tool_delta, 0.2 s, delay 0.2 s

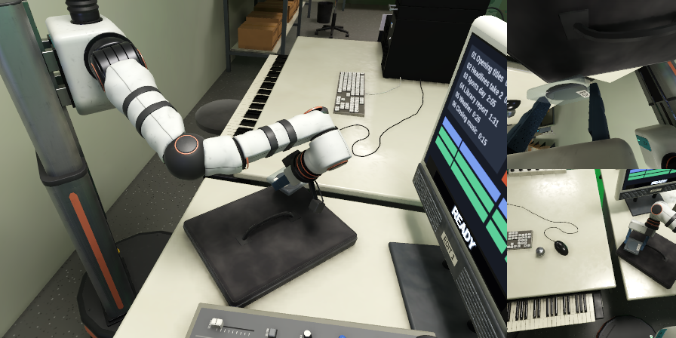R 64 541 644, -43 78 45, -73 0 -69, 79. Camera 641, 0 61 79, 100 0 0

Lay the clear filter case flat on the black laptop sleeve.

R512500515501501500494
